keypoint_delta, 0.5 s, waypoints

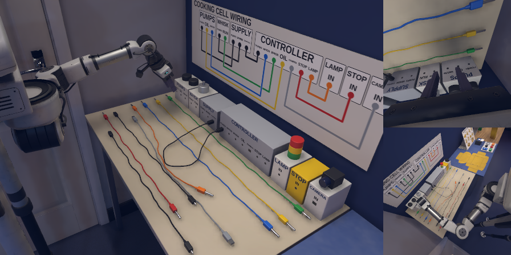R -90 594 1205, 37 90 23, -53 0 85, 40. Base. Camera 715, 0 56 83, 100 0 0

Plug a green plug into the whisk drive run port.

R456535579506497505505496505
